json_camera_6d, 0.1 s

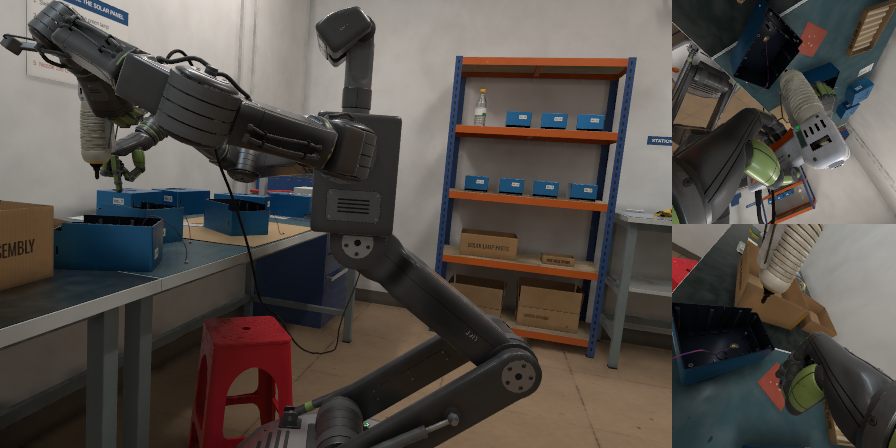R -496 -84 1154, -14 99 2, -63 -8 -77, 0, tips 21 44 80, 18 48 124, 6 43 75, -10 40 66, -22 39 60. L -409 -251 972, 10 -30 95, 0 -95 -31, 49, tips 15 -14 124, 21 -79 126, 4 -78 125, -12 -77 122, -28 -71 109. Base. Camera 965, 7 -99 -12
{"right": {"position": [-0.496, -0.084, 1.154], "rotation": [0.759, 0.125, -0.639, -0.634, -0.076, -0.769], "gripper": 0.000, "thumb": [0.021, 0.044, 0.080], "index": [0.018, 0.048, 0.124], "middle": [0.006, 0.043, 0.075], "ring": [-0.010, 0.040, 0.066], "little": [-0.022, 0.039, 0.060]}, "left": {"position": [-0.409, -0.251, 0.972], "rotation": [-0.995, -0.031, 0.097, 0.000, -0.952, -0.306], "gripper": 0.049, "thumb": [0.015, -0.014, 0.124], "index": [0.021, -0.079, 0.126], "middle": [0.004, -0.078, 0.125], "ring": [-0.012, -0.077, 0.122], "little": [-0.028, -0.071, 0.109]}, "base": [0.000, 0.000, 0.000]}

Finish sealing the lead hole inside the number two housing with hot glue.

{"right": {"position": [-0.496, -0.084, 1.154], "rotation": [0.759, 0.124, -0.639, -0.634, -0.076, -0.769], "gripper": 0.000, "thumb": [0.021, 0.044, 0.081], "index": [0.018, 0.047, 0.125], "middle": [0.006, 0.043, 0.075], "ring": [-0.010, 0.039, 0.067], "little": [-0.022, 0.039, 0.060]}, "left": {"position": [-0.409, -0.252, 0.972], "rotation": [-0.995, -0.032, 0.098, 0.000, -0.950, -0.311], "gripper": 0.034, "thumb": [0.015, -0.025, 0.123], "index": [0.021, -0.072, 0.125], "middle": [0.004, -0.070, 0.123], "ring": [-0.012, -0.075, 0.122], "little": [-0.028, -0.072, 0.109]}, "base": [0.004, 0.003, -0.033]}
